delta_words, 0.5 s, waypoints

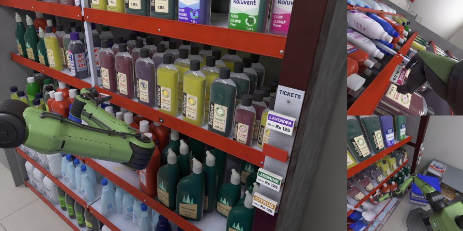R -294 486 1115, 56 15 81, -83 6 56, 37, tips 16 12 124, 15 82 125, 7 45 63, -10 43 56. Base. Camera 534, 0 46 89, 100 0 0

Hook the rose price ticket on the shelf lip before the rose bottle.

R right 47 down 7 away 50 tipaway 2 cw 5 tipleft 3 close 15t500513499i501488499m500500500r500499500 B500500500
